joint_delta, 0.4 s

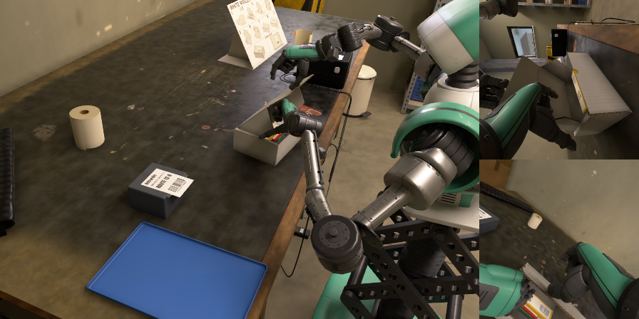R joints 108 34 -79 120 50 -86 76, 504 3 250, 32 6 -95, 93 15 33, 30, tips 15 16 124, 15 78 126, 6 43 74, -10 40 66, -22 39 59. L joints 45 56 -44 131 48 -39 -36, 503 57 127, 79 -13 -59, 1 98 -20, 67, tips 15 11 123, 15 -98 126, 6 -44 74, -10 -40 65, -22 -39 59. Torso joints 222. Base. Camera 117 1039 748, 36 -73 -59, -88 -48 5

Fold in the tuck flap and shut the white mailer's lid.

R500500500501500499501502t500498501i500499500m500500500r500500500l500500500 L496513510523499492514494t500494501i500500500m500500500r500500501l501500500 B500500500
